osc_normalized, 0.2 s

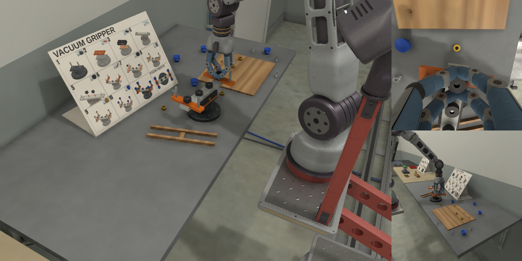R 696 -166 119, 0 0 -100, -100 -3 0, 0, tips 19 -5 146, 18 6 146, -18 6 146, -18 -5 146. Base. Camera 270 809 750, 36 -67 -65, -88 -47 0

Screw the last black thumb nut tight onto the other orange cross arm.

[0.000, 0.000, 0.005, 0.000, -0.001, -0.223, 1.00, 0.000, 0.000, 0.000, 0.000, 0.000, 0.000, 0.000, 0.000, 0.000, 0.000, 0.000, 0.000, 0.000, 0.000, 0.000]
